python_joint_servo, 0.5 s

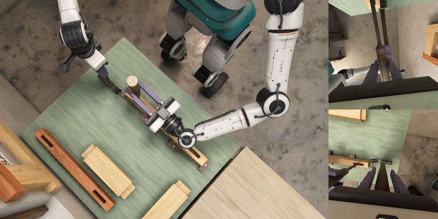R joints 96 21 -100 79 -82 84 57, 519 -93 206, -2 0 -100, 0 -100 0, 54. L joints 40 40 -58 74 -19 65 71, 486 51 233, 1 -99 12, 100 1 1, 34. Torso joints 382. Base. Camera 612 318 1144, -15 -14 -98, -69 72 0
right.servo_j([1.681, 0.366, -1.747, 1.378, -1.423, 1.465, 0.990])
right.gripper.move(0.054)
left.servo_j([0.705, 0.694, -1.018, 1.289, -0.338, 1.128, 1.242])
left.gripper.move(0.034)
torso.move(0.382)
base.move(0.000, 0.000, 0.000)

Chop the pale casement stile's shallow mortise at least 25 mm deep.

right.servo_j([1.684, 0.352, -1.749, 1.364, -1.425, 1.471, 1.003])
right.gripper.move(0.014)
left.servo_j([0.706, 0.693, -1.023, 1.284, -0.345, 1.126, 1.245])
left.gripper.move(0.024)
